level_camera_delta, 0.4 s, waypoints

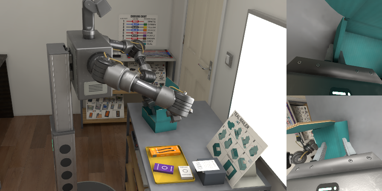R 211 905 1642, -10 70 71, 27 71 -66, 52. L 120 1003 1868, 35 93 14, 36 0 -93, 9. Base. Camera 1821, 2 43 90, 100 -5 0

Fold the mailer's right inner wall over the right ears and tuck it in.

R489531530495512484506 L504508500502498494491 B500500500
